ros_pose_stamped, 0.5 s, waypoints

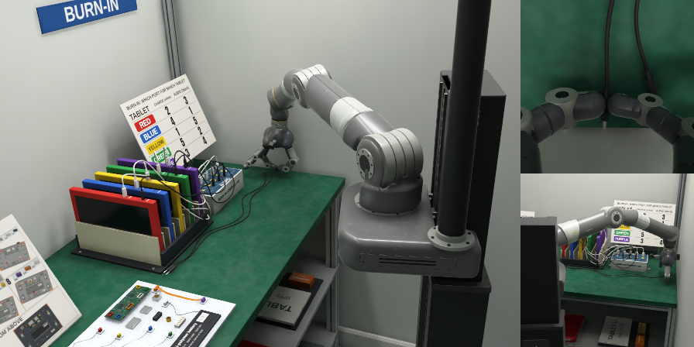R 435 -675 29, 10 -4 -99, 98 -17 10, 1, tips 0 -14 158, 30 115 165, 0 10 160, -30 114 166. Base. Camera 108 1139 854, 19 -89 -41, -98 -18 -6
pose: {position: {x: 0.4349, y: -0.6749, z: 0.0286}, orientation: {x: 0.765, y: 0.641, z: 0.025, w: 0.045}}
gripper: {position: 0.0012}
thumb: {thumb_x: 0.0000, thumb_y: -0.0142, thumb_z: 0.1576}
index: {index_x: 0.0303, index_y: 0.1148, index_z: 0.1654}
middle: {middle_x: 0.0000, middle_y: 0.0103, middle_z: 0.1598}
ring: {ring_x: -0.0303, ring_y: 0.1144, ring_z: 0.1656}
base: {forward: 0.0000, left: 0.0000, turn_left: 0.000}

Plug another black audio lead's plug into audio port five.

pose: {position: {x: 0.4349, y: -0.6750, z: 0.0319}, orientation: {x: 0.766, y: 0.641, z: 0.025, w: 0.044}}
gripper: {position: 0.0000}
thumb: {thumb_x: 0.0000, thumb_y: -0.0081, thumb_z: 0.1546}
index: {index_x: 0.0303, index_y: 0.1167, index_z: 0.1632}
middle: {middle_x: 0.0000, middle_y: 0.0013, middle_z: 0.1548}
ring: {ring_x: -0.0303, ring_y: 0.1171, ring_z: 0.1629}
base: {forward: 0.0001, left: -0.0001, turn_left: 0.000}
